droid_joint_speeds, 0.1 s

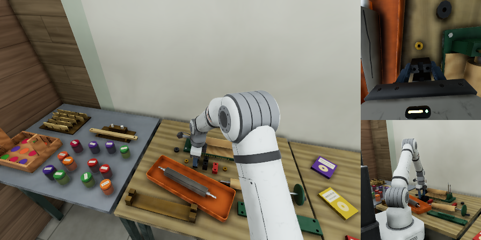R joints -38 43 97 0 41 116, 508 349 39, -1 0 -100, 98 21 -1, 52. Torso joints 481. Camera 0 188 728, 69 34 -63, 44 -90 0

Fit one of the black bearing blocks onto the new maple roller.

[0.00, -0.15, 0.01, 0.00, 0.13, 0.00, 0.63, 0.001]
